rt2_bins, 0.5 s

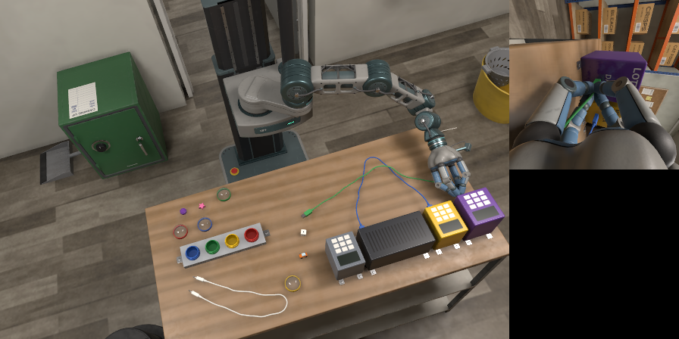R 616 541 825, 95 0 -30, 22 -70 68, 2, tips 0 -10 156, 10 0 156, 0 11 156, -11 0 156. Base. Camera 1169 -152 2186, -53 4 -84, 25 96 -12

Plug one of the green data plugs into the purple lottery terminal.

0 130 127 130 128 128 128 185 128 102 134 160 128 138 128 160 138 95 128 138 128 128 129
